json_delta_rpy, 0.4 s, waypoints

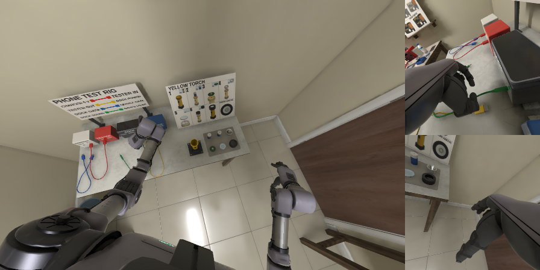R 382 -325 132, 0 0 -100, 100 0 0, 96, tips 15 -12 123, 26 105 124, 5 106 125, -16 106 122, -40 102 103. L 358 477 62, 10 11 -99, 75 -66 0, 5, tips 15 -32 109, 22 -61 109, 5 -43 74, -11 -40 66, -27 -38 60. Base. Head 17 69. Camera 213 16 876, 35 11 -93, 30 -96 0

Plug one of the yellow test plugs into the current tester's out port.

{"right": {"position": {"x": 0.4, "y": 0.0, "z": 0.3}, "rotation": {"roll": 0.0, "pitch": -0.1, "yaw": 0.0}, "thumb": {"thumb_x": 0.0, "thumb_y": 0.1, "thumb_z": 0.0}}, "left": {"position": {"x": -3.5, "y": -1.8, "z": 0.8}, "rotation": {"roll": -0.1, "pitch": 0.2, "yaw": 0.1}, "thumb": {"thumb_x": 0.1, "thumb_y": 0.0, "thumb_z": 0.1}, "index": {"index_x": 0.6, "index_y": 0.0, "index_z": 0.0}, "middle": {"middle_x": 0.0, "middle_y": 0.0, "middle_z": 0.1}, "ring": {"ring_x": -0.2, "ring_y": 0.0, "ring_z": 0.1}, "little": {"little_x": 0.0, "little_y": 0.0, "little_z": 0.1}}, "base": {"forward": 0.1, "left": 0.0, "turn_left": 0.0}}
